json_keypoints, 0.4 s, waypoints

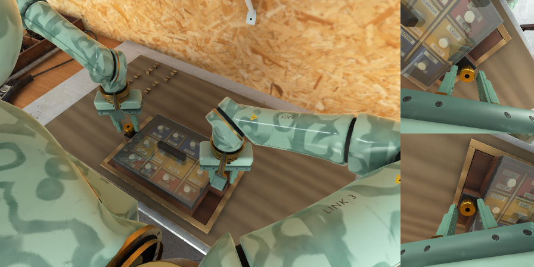R 398 -154 93, 0 1 -100, -53 85 0, 38. L 396 157 94, 0 0 -100, -58 82 0, 38. Base. Camera 114 -270 639, 53 34 -78, 54 -84 0
{"right": {"points": [397.6, -154.5, 212.8, 413.2, -178.7, 92.7, 382.5, -129.1, 92.9]}, "left": {"points": [396.0, 156.7, 214.0, 379.0, 180.2, 94.0, 412.4, 132.8, 94.0]}, "base": [0.0, 0.0, 0.000]}

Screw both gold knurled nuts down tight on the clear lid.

{"right": {"points": [398.2, -154.4, 213.3, 413.8, -178.7, 93.3, 383.0, -129.1, 93.4]}, "left": {"points": [396.2, 156.7, 213.8, 379.1, 180.0, 93.8, 412.6, 132.7, 93.9]}, "base": [-0.1, 0.1, 0.001]}
